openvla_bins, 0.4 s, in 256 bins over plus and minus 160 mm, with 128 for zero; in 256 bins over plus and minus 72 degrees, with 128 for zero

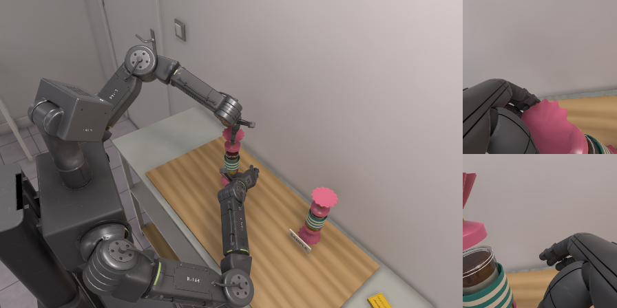R 36 67 1194, -28 -14 95, 92 -32 23, 81, tips 12 -10 103, 18 87 105, 3 90 105, -11 91 102, -24 88 86. L 12 -70 1158, -5 72 70, -19 68 -71, 74, tips 12 3 105, 18 -85 105, 3 -83 105, -10 -81 102, -24 -82 89. Base. Camera 1016, 4 -72 -69

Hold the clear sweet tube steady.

117 145 138 145 129 147 255 128 128 128 128 128 128 128 128 128 128 128 128 128 128 128 127 128 128 128 128 128 189 128 128 128 128 128 128 128 128 128 128 128 128 128 128 128 128 128 128
